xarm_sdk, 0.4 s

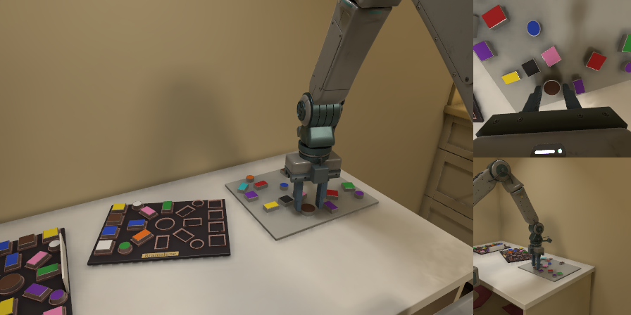R 526 -113 32, -1 1 -100, -26 -97 -1, 42. Base. Camera 31 319 469, 80 -40 -45, -45 -89 -1
arm.set_servo_cartesian([526.3, -112.9, 32.5, -179.4, 0.7, -15.1])
arm.set_gripper_position(325)
base.move(0.0, 0.0, 0.0)

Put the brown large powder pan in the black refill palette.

arm.set_servo_cartesian([527.3, -112.6, 25.4, -179.3, 0.7, -15.1])
